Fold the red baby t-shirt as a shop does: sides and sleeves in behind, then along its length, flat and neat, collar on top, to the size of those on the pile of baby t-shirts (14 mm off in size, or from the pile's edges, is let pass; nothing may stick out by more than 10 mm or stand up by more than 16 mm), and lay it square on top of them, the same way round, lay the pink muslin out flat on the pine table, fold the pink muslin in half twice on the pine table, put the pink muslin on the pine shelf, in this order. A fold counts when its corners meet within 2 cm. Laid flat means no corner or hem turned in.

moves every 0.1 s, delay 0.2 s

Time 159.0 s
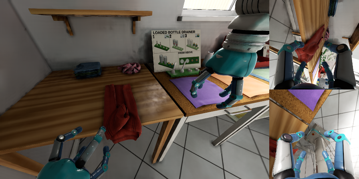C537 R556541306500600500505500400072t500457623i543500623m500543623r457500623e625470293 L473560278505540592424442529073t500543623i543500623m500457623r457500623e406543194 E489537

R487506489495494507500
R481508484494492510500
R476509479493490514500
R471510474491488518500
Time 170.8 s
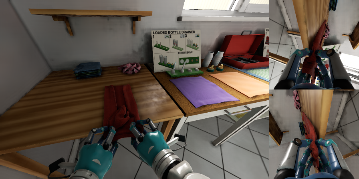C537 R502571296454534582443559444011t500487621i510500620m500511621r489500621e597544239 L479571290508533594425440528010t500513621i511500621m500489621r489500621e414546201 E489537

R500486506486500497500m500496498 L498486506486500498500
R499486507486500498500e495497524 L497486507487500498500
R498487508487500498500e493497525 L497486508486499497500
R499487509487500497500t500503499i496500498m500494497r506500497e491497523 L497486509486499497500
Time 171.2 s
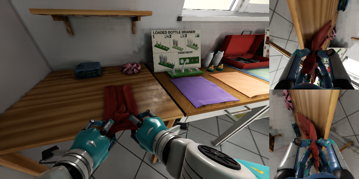C537 R502566298456551574445550433011t500487621i510500620m500511621r489500621e596544245 L478565292510551585422450539010t500512621i511500621m500489621r489500621e413545206 E489537

R499488509486500497500m500495498r505500498 L498487509487500497500
R498487510486500497500 L497487509487500497500
R498487511486499497500i496500499r505500498 L497487511486500497500t500497499i495500498m500507497r507500497
R498488512487499497500 L497488512486500498500i496500498m500506497r506500497
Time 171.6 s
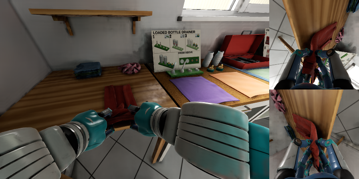C537 R501561301459567562446537424010t500488621i509500620m500511621r489500621e592543255 L477561295512566574420463547010t500512621i511500621m500489621r489500621e413545215 E489537

R498489513487500497500t500504498i494500497m500492496r508500496 L496489513486500498500i495500498m500507497r507500497
R497490514487500497500t500504499m500493497r507500497 L496489514487500497500i496500498r506500497
R497490515486500497500m500492496r508500496 L496490515487500497500t500496499i494500497m500509496r508500496
R497490516486500497500t500506498i492500496m500490495r510500496 L496490515486500497500t500495498i492500496m500511495r510500495
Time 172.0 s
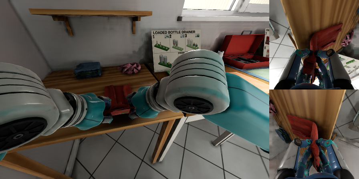C537 R500557306462579547448524418010t500488621i509500621m500511621r489500621e586541265 L476557300515580559419476554009t500511621i511500621m500489621r490500621e416542227 E489537

R497491517487500497500t500507497i490500495m500488494r512500494 L496491516486500498500t500494497i490500494m500513493r512500493
R497492518487500497500t500509495i488500493m500486492r514500492 L496491518487500498500t500492496i488500493m500515492r515500492
R497492520487500497500t500510495i486500492m500484491r516500491 L495492520487500497500t500491495i486500492m500516490r516500491
R496493521486500497500m500484490 L495493521486500497500e511487526
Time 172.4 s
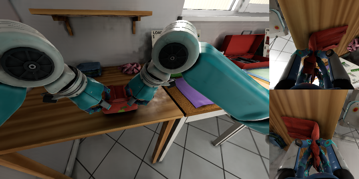C537 R498554313465589530449509414008t500489621i509500621m500510621r489500621e579537274 L474554306519589542418491557007t500510621i510500621m500490621r490500621e419539238 E489537

R496496522487500497500 L494495521487499498500
R496498522488500498500i486500491 L495497521488499498500r516500491
R496498522489500498500t500510494e482486516 L495498521489500498500
R496499521490501497500 L495499521490500498500
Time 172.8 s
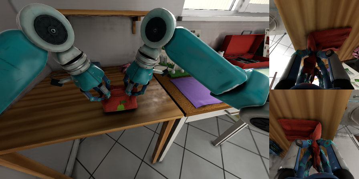C537 R496552321469595511449494414007t500489621i509500621m500510621r490500621e571531284 L472552315523594523418506557006t500510621i510500621m500490621r490500621e423533249 E489537

R496500517492501498500 L495499517492500498500
R498500513494500499500 L496499512494500499500
R499499507 L497499507
L499499502
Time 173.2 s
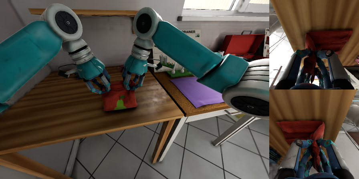C537 R494552329472596497449482416007t500489621i509500621m500510621r490500621e564525290 L470552323527596508419518556006t500510621i510500621m500490621r491500621e425526258 E489537

L499499500500499500500
hold
hold
L500498499
